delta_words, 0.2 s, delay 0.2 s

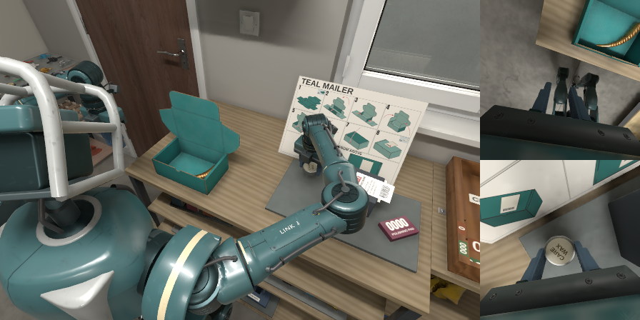R 234 649 643, 13 98 14, 74 0 -67, 55. L -385 489 602, 1 100 -2, 92 -1 -40, 34. Base. Camera 701, -1 69 73, 100 2 0

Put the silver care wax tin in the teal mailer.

R left 94 up 54 near 23 ccw 7 close 1 L right 0 B500500500
